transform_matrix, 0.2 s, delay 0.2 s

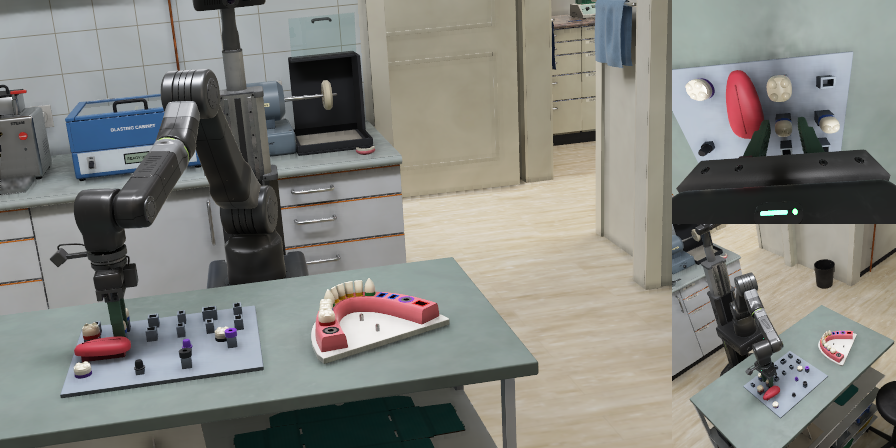R 621 -250 923, 0 0 -100, -100 -3 0, 39. Base. Camera 2191 44 1567, -95 7 -30, 10 99 -8
matrix: 0.031 -1.000 -0.001 0.621 -0.999 -0.031 0.004 -0.250 -0.004 0.001 -1.000 0.923; gripper: 0.039
base: 0.000 0.000 0.000

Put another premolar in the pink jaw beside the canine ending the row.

matrix: 0.031 -1.000 -0.002 0.622 -1.000 -0.031 -0.001 -0.250 0.001 0.002 -1.000 0.923; gripper: 0.000
